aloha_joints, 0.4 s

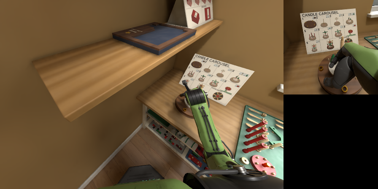R joints 13 30 124 -97 90, 537 -339 174, 57 16 -81, 28 -96 0, 19, tips 15 23 124, 15 70 126, 7 44 74, -10 40 66. Torso joints 668. Base. Camera 131 -8 642, 68 -6 -73, -9 -100 0
[0.235, 0.526, 2.163, -1.694, 1.571, 0.19, 0.015, 0.023, 0.124, 0.015, 0.070, 0.126, 0.007, 0.044, 0.074, -0.010, 0.040, 0.066, 0.668, 0.000, 0.000, 0.000]

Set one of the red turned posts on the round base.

[0.235, 0.528, 2.165, -1.694, 1.572, 0.20, 0.015, 0.023, 0.124, 0.015, 0.070, 0.126, 0.007, 0.044, 0.074, -0.010, 0.040, 0.066, 0.668, -0.053, 0.006, -0.226]
